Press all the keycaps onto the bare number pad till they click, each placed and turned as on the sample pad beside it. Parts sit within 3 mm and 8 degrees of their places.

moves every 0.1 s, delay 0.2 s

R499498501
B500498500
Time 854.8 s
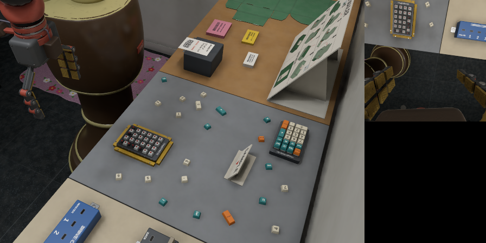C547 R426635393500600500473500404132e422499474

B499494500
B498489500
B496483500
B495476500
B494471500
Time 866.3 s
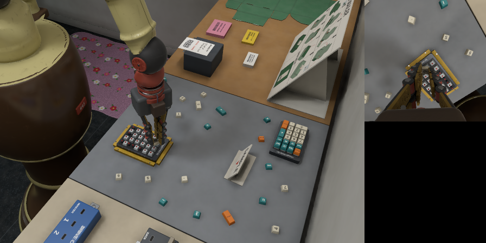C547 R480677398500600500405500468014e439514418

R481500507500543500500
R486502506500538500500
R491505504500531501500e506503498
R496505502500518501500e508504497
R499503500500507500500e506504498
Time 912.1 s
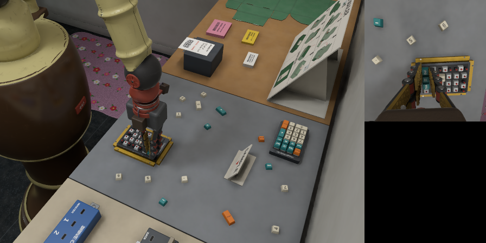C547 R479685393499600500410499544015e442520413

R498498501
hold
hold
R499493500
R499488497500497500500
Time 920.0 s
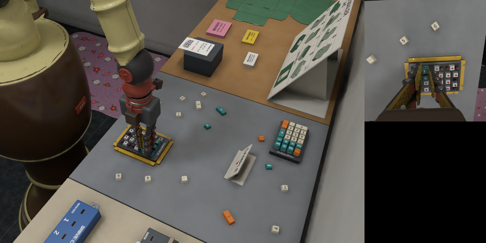C547 R475683395499600500410500544014e439518414

hold
hold
hold
hold
hold
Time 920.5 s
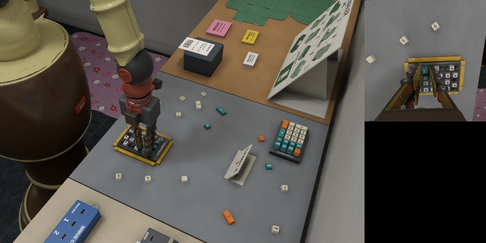C547 R475683395499600500410499543019e439518414

R499498500
R499496500500500500487
hold
hold
hold
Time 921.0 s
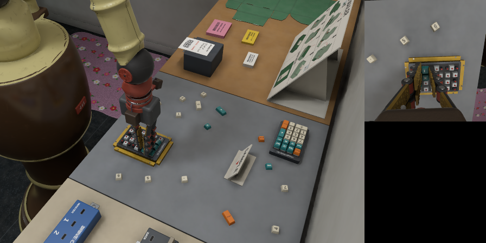C547 R475682395499600500410499543010e438517415

hold
R499501500
R499505500
R498507500
R498508501500500499497
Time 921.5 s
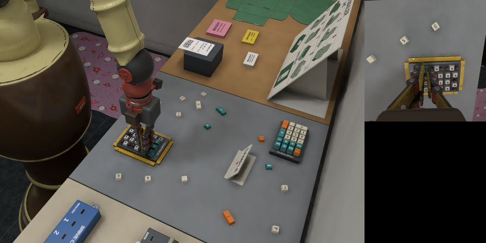C547 R475683395499600500410499543004e439518415

R498508501500501500497
R498507501500500501507
R498502501
R498496501500500500500
R498495501
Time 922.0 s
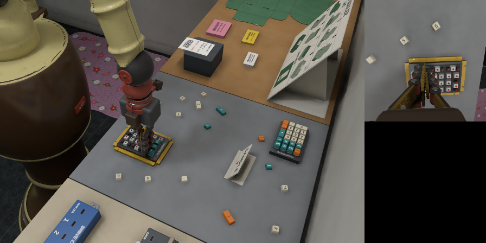C547 R475684395499600500410499543000e439518414

hold
hold
hold
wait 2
R502491498500500500514
R507485494500498500500
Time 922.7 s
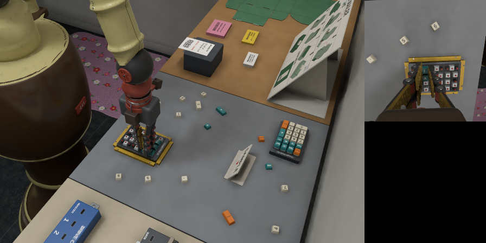C547 R475683395500600500410500543013e439518415

R521485483500490500500
R535491473500481500500
R546497465501475500500
R549503463501473500500
R541510468500475500500
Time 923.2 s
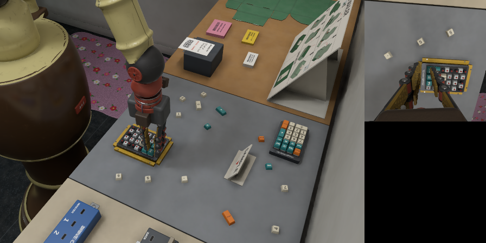C547 R486678386500600500403500525027e442519411

R528515478499479499500
R513514490499487499500
R503510498
R499505501
R499501501
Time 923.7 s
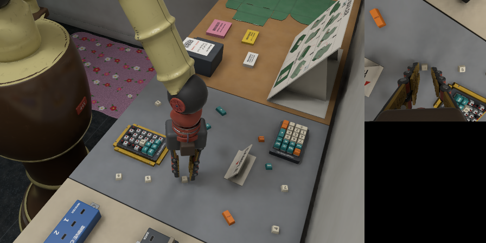C547 R503684373499600501401499489027e451530404

hold
hold
R500502501
R500505501
R499506501
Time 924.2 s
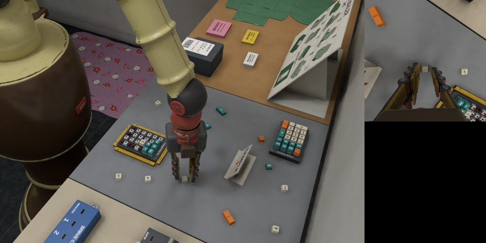C547 R503686374499600500401499489027e451531404

R499504500
R499503501
R499501501
hold
R499499500500500499483
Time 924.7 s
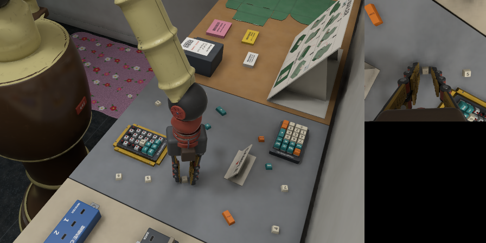C547 R503689374499600500401499489027e452533404

hold
hold
hold
hold
R499498501
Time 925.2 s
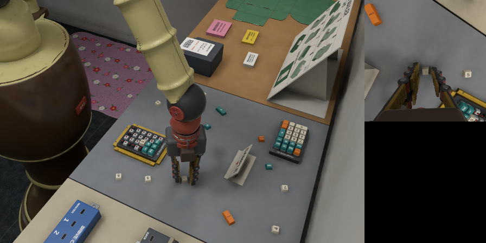C547 R503689374500600500401500489023e452533403

hold
hold
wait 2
R499491501
R497482502500501500500
R487473510500506500500
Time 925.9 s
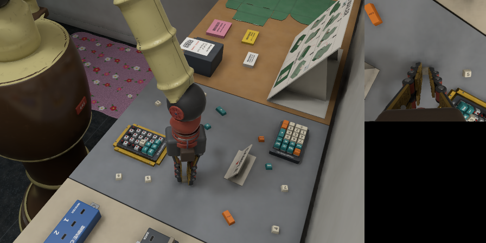C547 R503689374500600500401500489014e452533403

R475469519500510500500
R463472528500513500500
R455480534500516501500
R452490537501517501500
R452496537501516501500
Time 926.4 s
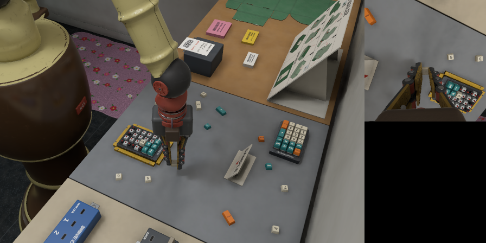C547 R493677381501600499400501502014e442520410

R451501537501516501500
R452504536501516501500
R459508530500514501500
R470511522500512501500
R484511512501507501500
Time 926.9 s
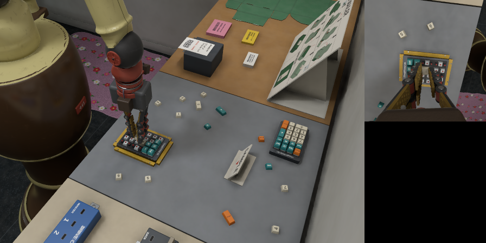C547 R465676403500600500406501535014e430510421

R494510504
R498505500
hold
hold
hold
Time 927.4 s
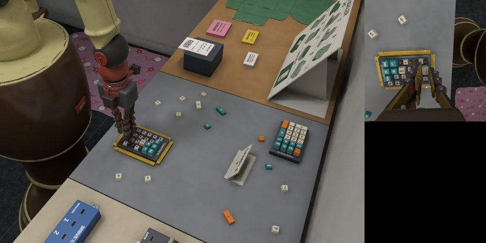C547 R459681408499600500410499543014e432512421

R499502500
R500504500
R500504500
R499504500
R498504500
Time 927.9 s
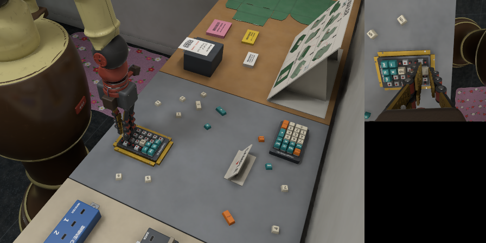C547 R459682408499600500410499543014e433514420

R499504500
R499504500
R498506500
R498507500
hold
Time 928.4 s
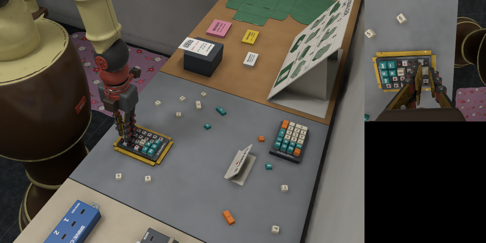C547 R459684408500600500410500543014e434515420

hold
R498506500500500500512
R498502500
R498498500
hold
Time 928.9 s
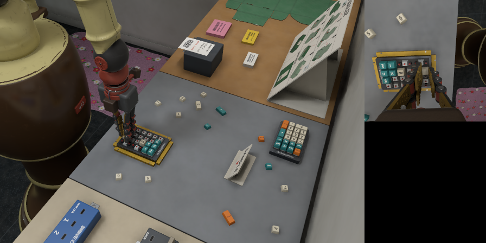C547 R460684408500600500410500543014e434515420

R499497500
hold
hold
hold
hold
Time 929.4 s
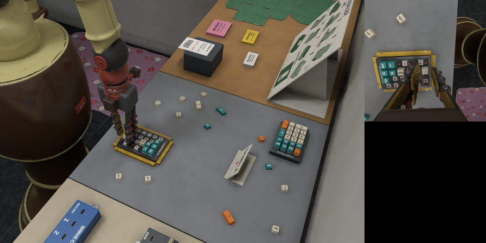C547 R459684408500600500410500543026e434515420

R501491498500500500519
R505483495500501500500
R518480484500505500500
R532481471500509500500
R544484461500511500500
R550489457500512500500
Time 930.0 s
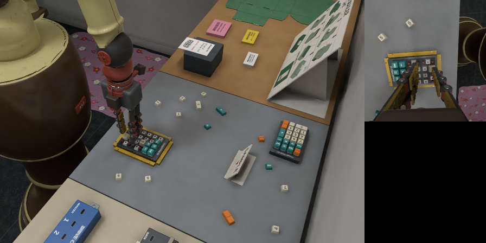C547 R467676401500600500413500550037e432511419

R552494456500513500500
R551496456499514500500
R550497456499513499500
R550498456499513499500
R550501456499513499500
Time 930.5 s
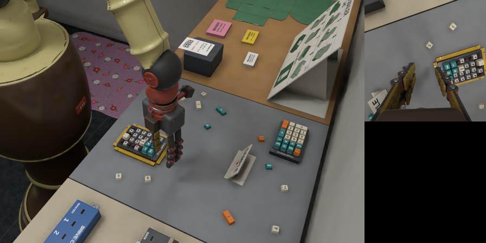C547 R493674379499600501426499567045e440517411

R551503456499513499500
R551508457499513499500
R549512459499513499500
R538517467499512499500
R527520477499509498500
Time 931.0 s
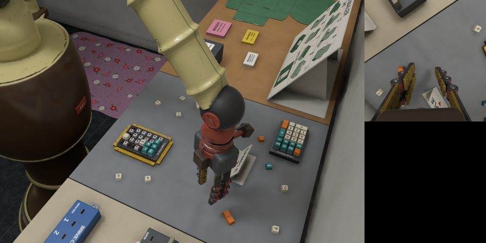C547 R523677352498600501447498585045e457540395

R513517489498505498500
R503512498
R499505502499500499500
hold
R500498501
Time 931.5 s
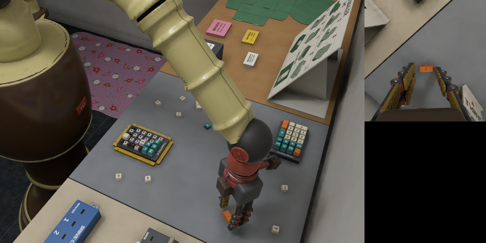C547 R530686345499600501455499589045e461551391

hold
hold
hold
R499497502
hold
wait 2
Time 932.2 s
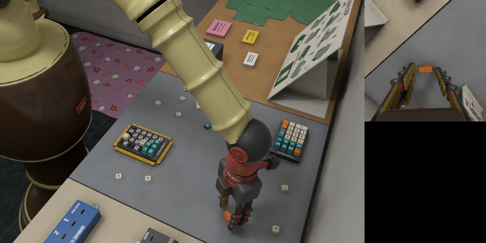C547 R531685346500600500455499589045e462551391

R499501502
R499504502
R499505502500501500500
R500504501
R499503501
hold
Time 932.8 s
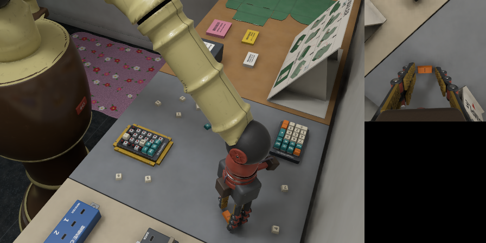C547 R531688346499600501456499590045e462553391

R499499501
R499499501500500500483
hold
hold
hold
